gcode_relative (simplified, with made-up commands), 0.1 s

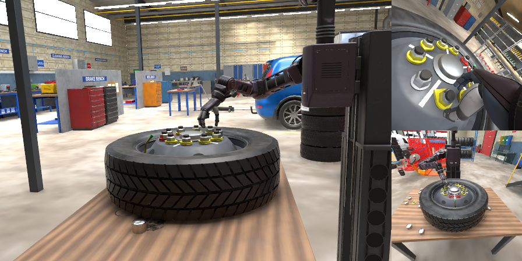R 498 -105 250, 0 0 -100, 82 58 0, 50, tips 13 8 104, 20 71 105, 6 71 105, -9 34 54, -18 33 49. Base. Camera 328 1260 463, 17 -97 -17, -99 -16 -3

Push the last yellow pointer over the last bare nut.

G91 G1 X0.6 Y-20.9 Z6.7 A0.2 B0.1 C-3.5 S50.4
